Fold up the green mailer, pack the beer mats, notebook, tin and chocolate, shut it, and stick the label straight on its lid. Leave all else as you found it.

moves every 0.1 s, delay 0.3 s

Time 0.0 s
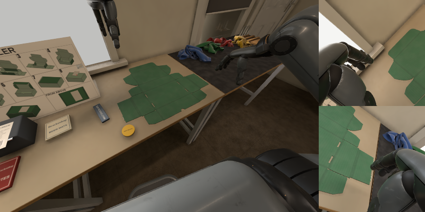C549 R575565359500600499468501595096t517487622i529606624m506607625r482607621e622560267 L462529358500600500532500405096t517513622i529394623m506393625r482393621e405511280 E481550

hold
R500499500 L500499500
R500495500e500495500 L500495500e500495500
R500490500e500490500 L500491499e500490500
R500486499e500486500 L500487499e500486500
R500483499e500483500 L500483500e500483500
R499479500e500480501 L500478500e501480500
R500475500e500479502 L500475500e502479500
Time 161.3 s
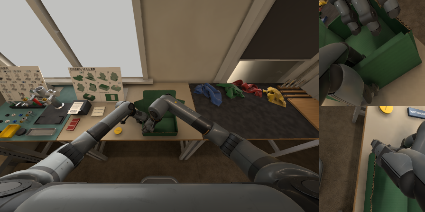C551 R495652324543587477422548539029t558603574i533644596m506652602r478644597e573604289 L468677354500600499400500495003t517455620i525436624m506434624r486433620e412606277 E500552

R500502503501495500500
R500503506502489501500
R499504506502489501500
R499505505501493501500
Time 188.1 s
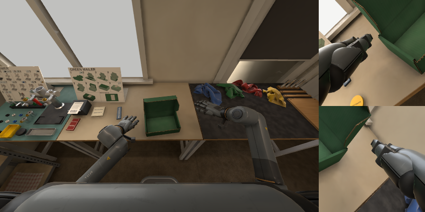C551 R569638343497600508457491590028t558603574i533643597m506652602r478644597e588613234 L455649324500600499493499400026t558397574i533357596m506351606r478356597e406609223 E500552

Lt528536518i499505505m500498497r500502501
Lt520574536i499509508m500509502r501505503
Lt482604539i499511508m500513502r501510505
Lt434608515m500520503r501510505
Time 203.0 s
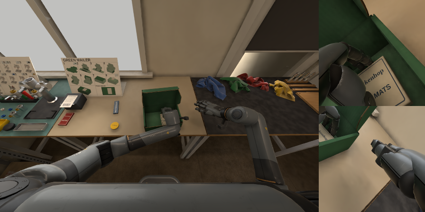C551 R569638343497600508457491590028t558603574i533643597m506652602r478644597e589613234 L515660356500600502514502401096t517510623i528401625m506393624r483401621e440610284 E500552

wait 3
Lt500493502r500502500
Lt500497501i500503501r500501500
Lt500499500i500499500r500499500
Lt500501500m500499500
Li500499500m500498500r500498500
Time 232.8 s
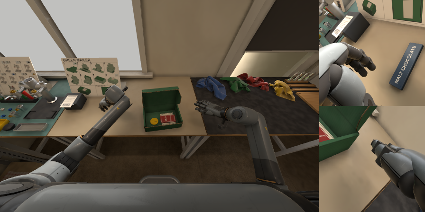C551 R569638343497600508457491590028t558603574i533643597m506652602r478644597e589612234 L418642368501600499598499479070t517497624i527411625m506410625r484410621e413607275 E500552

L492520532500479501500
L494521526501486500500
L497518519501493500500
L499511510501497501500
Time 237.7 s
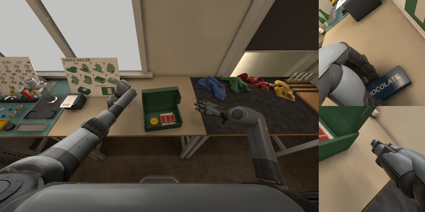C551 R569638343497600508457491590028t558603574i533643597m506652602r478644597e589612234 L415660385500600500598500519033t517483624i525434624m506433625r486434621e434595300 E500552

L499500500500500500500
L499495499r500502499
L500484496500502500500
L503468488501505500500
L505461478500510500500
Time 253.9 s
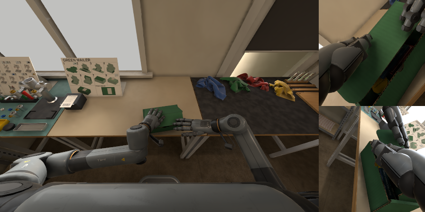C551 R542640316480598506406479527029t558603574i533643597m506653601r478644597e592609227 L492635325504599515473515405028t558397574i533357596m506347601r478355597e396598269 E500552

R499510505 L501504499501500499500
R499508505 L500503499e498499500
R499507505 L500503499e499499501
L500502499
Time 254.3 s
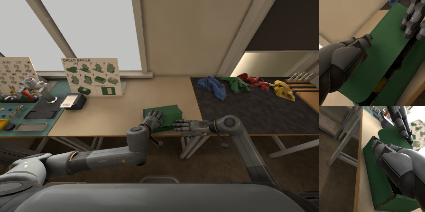C551 R542645318480598506406479526029t558603574i533643597m506653601r478645596e591610229 L492636324504599516473517405028t558397574i533358597m506347601r478355597e396599268 E500552

Rr500498502 L500501500500500500500
hold
Li500501500
Li500501500
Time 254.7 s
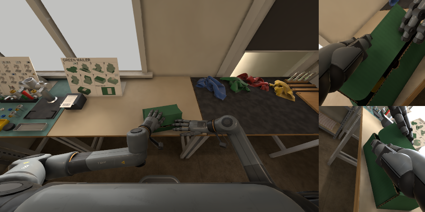C551 R541648319480598506406479526029t558603574i533643597m506653601r478645596e591611229 L492637324505598517473518405028t558397574i533358597m506347601r478355597e395599267 E500552

R500501501r500499502 Li499500500
R500502503
R499502504
R499502504r500499501
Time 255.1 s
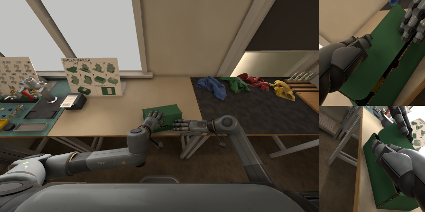C551 R541648320480598506406479526029t558603574i533643597m506653601r478645597e591611230 L492637324505598517473518405028t558397574i533358596m506347601r478355597e396599268 E500552

R499502503
hold
hold
R500501501r500499501 L501502498
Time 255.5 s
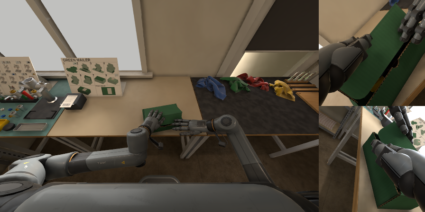C551 R541648321480598506406479526029t558603574i533643597m506653601r478644597e590611231 L492637324505598517473518405028t558397574i533357596m506347601r478355597e395599268 E500552

L501504497
R499503502r500499501 L501505497i500501502
R499504503 L501505497
R499505504 L501505497
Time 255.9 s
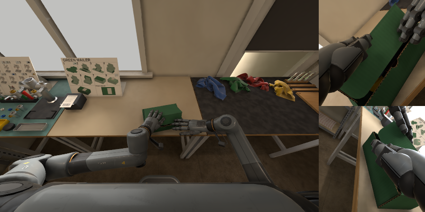C551 R541649321480598506406479526029t558603574i533643597m506653601r478644598e590611231 L492638323505598517474518405029t558397574i533357595m506347601r478355597e396599267 E500552

R500505503 L500504497i500501501
R500504502r500501498 L500504498i500501502
R500504500 L500505498
R500504500r500502498 L501505497i500502502
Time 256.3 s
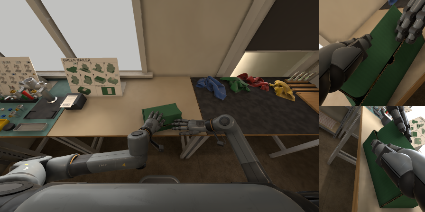C551 R541651322480598506406479526029t558603574i533643597m506653601r478643599e590612232 L492640322505598517474518405029t558397574i534356595m506347601r478355597e396600266 E500552

R500503500 L501505498i500503503
L500503499
Li500502502
R500500500r500501498 Li500500499
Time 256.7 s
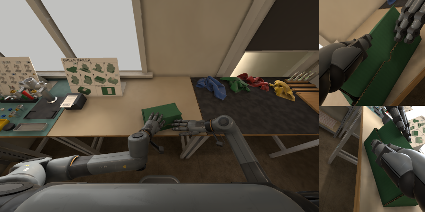C551 R541652322480598506406479526029t558603574i533643597m506653601r478643598e590612232 L493641322505598517474518405028t558397574i533358597m506347601r478355597e396600265 E500552

Li500500499
R501500499r500502498 L500501499
R506498493r500501499 L500503499i500500498
R513496487 L500506498i500500498
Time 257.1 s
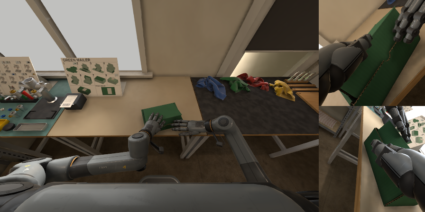C551 R541652322480598506406479526029t558603574i533643597m506653601r478644597e590612232 L493642321505598517473518405028t558397574i533359599m506347601r478355597e396600265 E500552

R524495490r500499501 L501508497501500500500i500499497
R533495498499499500500 L501509497i500499496
R537494508499497500500 L501510497i500498495
R536494516500497500500e510496519 L501510498500500500500i500498495
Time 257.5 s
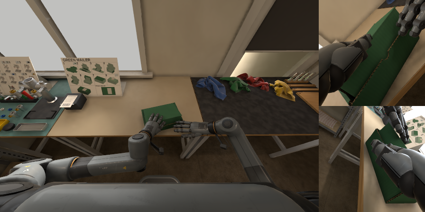C551 R547651318480598506406479526029t558603574i533643597m506653601r478645596e592610228 L493644321505598518473519405028t558397574i533359599m506347601r478355597e396601264 E500552

R535494524500496500500e510498528 L501510498i500500498
R531494531500496500500e511496537 L500510498500501500500i500501500m500501501e500500500
R520495539500496499500e507496545 L500510499i500501502m500502503e500499501
R507497544500495499500 L500510499500500500500i500501502e501500500
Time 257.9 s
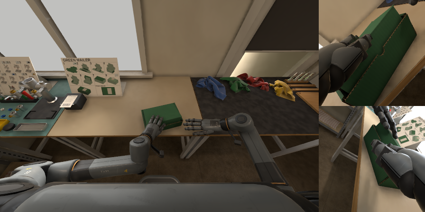C551 R563648325479598505405479522029t558603574i533643597m506653601r478644597e597608235 L493647320506598519474520406030t558397574i534355591m506346599r478355597e397602262 E500552

R499497545500495499500 L500509499500500500500i500501503m500503504
R495497543500496500500 L500508500i500500502
R492497541500496500500 L500508500500500500500i500501502
R490497537500496499500 L500508499i500501502
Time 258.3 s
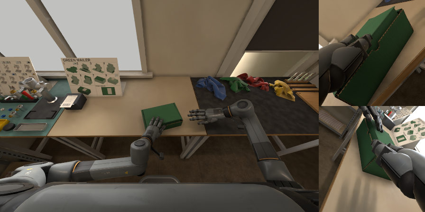C551 R568647343479598503403479515029t558603574i533643597m506653601r478644597e598606256 L493651319506598520474521406030t558397574i534356593m506345599r478355597e397602262 E500552

R493498522 L500505500
R497499507
R499500500501500500500 Li500501501m500503504
hold
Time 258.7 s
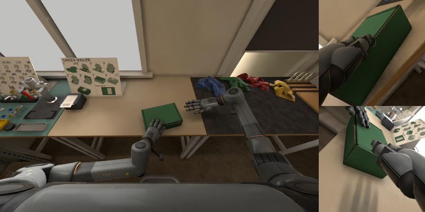C551 R565646357479598501403479510029t558603574i533643597m506653601r478644597e595602273 L493654319506598521474522406029t558397574i533357596m506346600r478355597e397603261 E500552

Lm500502502
L500501500m500503503
L500502500
L500504500m500503503
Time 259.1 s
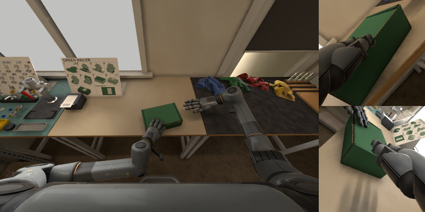C551 R564646358479598502403479510029t558603574i533643597m506653601r478644597e595602273 L493654319506598521474522406029t558397574i533358597m506346601r478355597e397603261 E500552

L500504499m500504504
L500504499
R500500500 L500504500m500505505r500501501
L500505500m500506506
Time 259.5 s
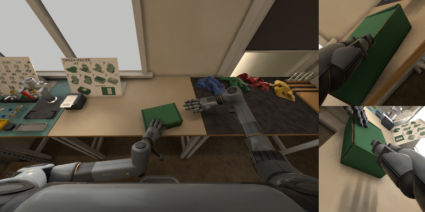C551 R564646358479598502403479510029t558603574i533643597m506653601r478644597e595602273 L493655319506597521474522406029t558397574i533357596m506346599r478355596e397603261 E500552

Lm500505506
hold
L500505499m500506506
Lm500507507
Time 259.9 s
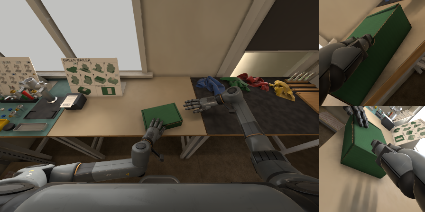C551 R564645358479598502403479510029t558603574i533643597m506653601r478644597e595602273 L494655319506597522474523406029t558397574i533357596m506346599r478355596e398603261 E500552

L499505499r500502502
Lm500505506
Lm500507509
Lm500506507r500502503
Lm500508509
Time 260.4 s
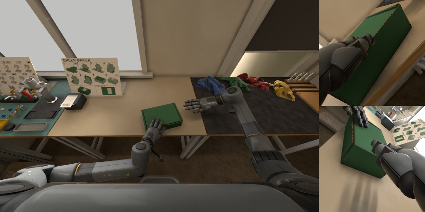C551 R564646358479598502403479510029t558603574i533643597m506653601r478644597e595602273 L493655319506597523474524406029t558397574i533357596m506345599r478355596e397603261 E500552

L500503500i500501502m500509509
L500500500m500509510
L500499499
L500498499i500500499r500501501
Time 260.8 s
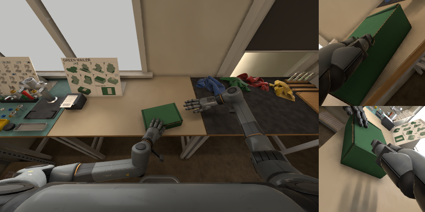C551 R564645358479598502403479510029t558603574i533643597m506653601r478644597e595602273 L494655319506597523474524406029t558397574i533357596m506346600r478355597e398603261 E500552

L499495499i500498498
L499493499i500499499r500499499
L500491500
L500491500i500501500m500504504r500499499
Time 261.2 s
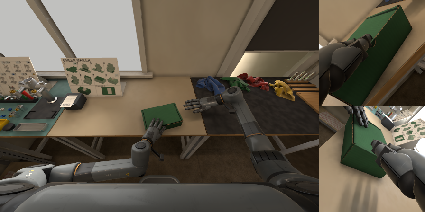C551 R564646358479598502403479510029t558603574i533643597m506653601r478644597e595602273 L493653319506597521474522406027t558397574i533357597m506349604r478357599e397603261 E500552

L500494500i500499499m500498497
Lm500494493
Li500498498m500493493
Li500499498
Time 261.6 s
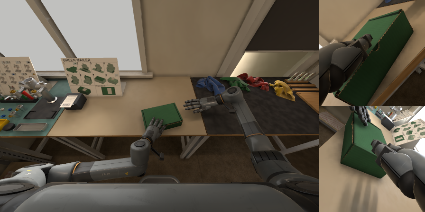C551 R564645358479598502403479510029t558603574i533643597m506653601r478644597e595602273 L493650319506598520474521406025t558397574i533358598m506354609r478356597e397602261 E500552

L497498502m500498498
L481487512i500501501
L462477523e469468503
L453475528501500500500e464457502
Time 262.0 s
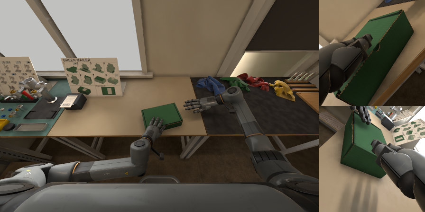C551 R564646358479598502403479510029t558603574i533643597m506653601r478644597e595602273 L493650319506598520474521406029t558397574i533356595m506347602r478356597e396602261 E500552

L451477529
L450481528
L448484525501500500500
L445489521501501500500e477447486
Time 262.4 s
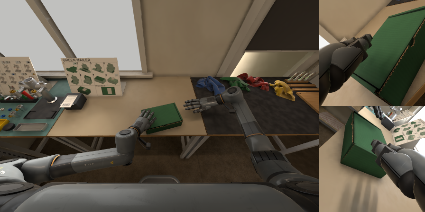C551 R565645358479598502403479510029t558603574i533643597m506653601r478644597e595602273 L474640330506598521474522406029t558397574i533357596m506347601r478356597e383585261 E500552

L441493518501502500500
L440494517502502499500
L441495516502502499500
L442495516501502500500
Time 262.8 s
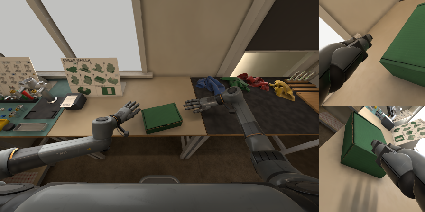C551 R564646358479598502403479510029t558603574i533643597m506653601r478644597e595602273 L450635340506597522472523407029t558397574i533357596m506347601r478356597e373563255 E500552

L442495516502502500500
L442495514504500499500
L441496511505497498500
L440495507507494498500
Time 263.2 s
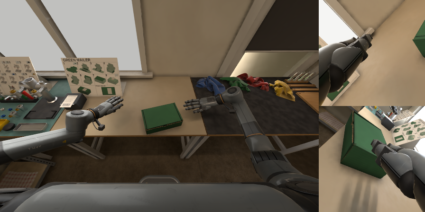C551 R564646358479598502403479510029t558603574i533643597m506653601r478644597e595602273 L421632348508596526469527409029t558397574i533357596m506347601r478356597e370550248 E500552

L439494505510492498500
L438494504511491498500
L438495504511490498500
L440495504512491498500
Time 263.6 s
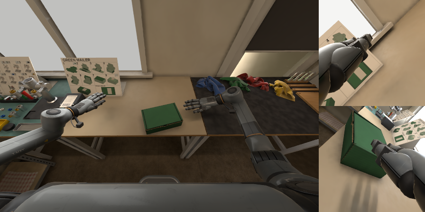C551 R564645358479598502403479510029t558603574i533643597m506653601r478644597e595602273 L395629352509592538478538410029t558397574i533357596m506347601r478356597e372561233 E500552

L442496504513492498500
L445497503517493498500
L447499500522494499500
L449500499524494499500
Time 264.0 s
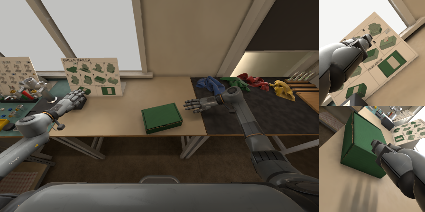C551 R564645358479598502403479510029t558603574i533643597m506653601r478644597e595602273 L371627354506585553489553416029t558397574i533357596m506347601r478356597e379579225 E500552

L450501499524494499500
L449501500524494499500
L453502501522495499500
L472500502513496499500
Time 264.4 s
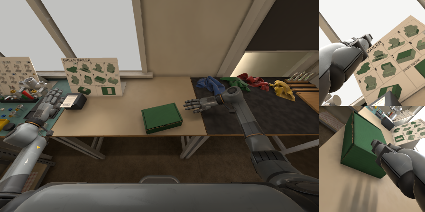C551 R564645358479598502403479510029t558603574i533643597m506653601r478644597e595602273 L348625355502562579497579438029t558397574i533357597m506347601r478356597e393601233 E500552

L491499501504498500500
hold
hold
L500499501
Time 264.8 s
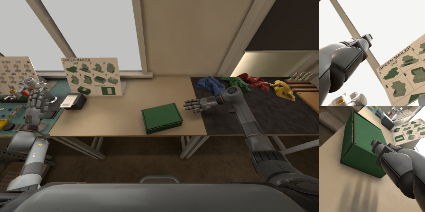C551 R565646357480598502403479510029t558603574i533643597m506653601r478644597e595602273 L335625355499544590500590456029t558397574i533357597m506347601r478356597e395603246 E500552

hold
Lt503502501i500502502m500501501
Lt519519511i499509510m500507506r500502502
Lt521547530i498520519m500519515r501510510
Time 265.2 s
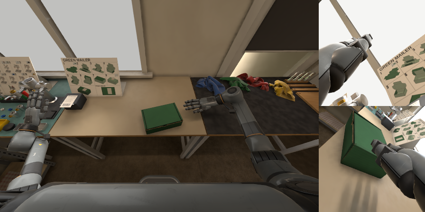C551 R564646358480598502403479510029t558603574i533643597m506653601r478644597e595602273 L335625355498544590500590456029t558397574i533357597m506347601r478356597e395603246 E500552

Lt500575544i497529522m500532519r502519516
Lt457590539i497527517m500532515r503529519
Lt442573520i498518509m500524509r503526514
Lt454542504m500515504r502518507
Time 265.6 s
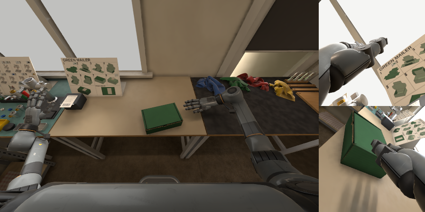C551 R564645358479598502403479510029t558603574i533643597m506653601r478644597e595602273 L335625355498544590500590456052t578439602i531376614m506366616r479366607e395603246 E500552

Lt478519497m500507501
Lt491507498
Lm500501500
R500504500e498506500 L500504500e502506502
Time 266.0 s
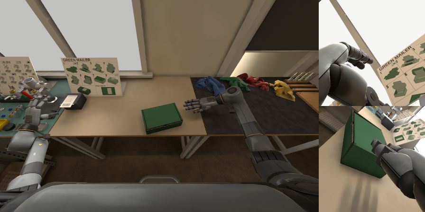C551 R564645358479598502403479510029t558603574i533643597m506653601r478644597e595602273 L335625355498544590500590456096t521510623i529394623m506392625r482393621e395603246 E500552

R500512500e498513500 L500512500e502514502
R500520500e499519500 L500520500e501520502
R500525500e499521500 L500524500e501521503
R500525500e499521500 L500525500e501520503
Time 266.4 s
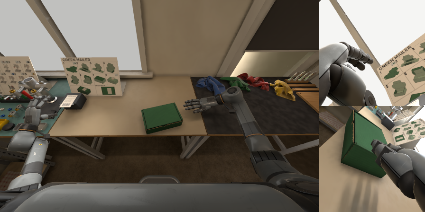C551 R564646358479598502403479510029t558603574i533643597m506653601r478644597e594603273 L335625355498544590500590456096t517513622i529394623m506393625r482393621e395604247 E500552

R501521500e500520500 L500521500e500520501
R501519500e500520500 L500520500e500520500
R500518500e501520500 L500519500e499520499
R500514500e502520500 L500513500e499520496
